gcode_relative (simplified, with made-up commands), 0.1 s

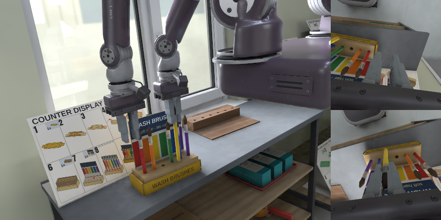R 367 147 226, 1 -1 -100, 8 100 -1, 13. L 355 313 227, 0 -1 -100, 9 100 -1, 21. Base. Camera -278 646 502, 77 -56 -29, -61 -78 -11

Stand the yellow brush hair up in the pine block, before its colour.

T1 G91 G1 X17.8 Y6.5 Z-1.3 A0.0 B0.0 C-0.1 S9.0
T2 G91 G1 X-0.5 Y2.7 Z-0.2
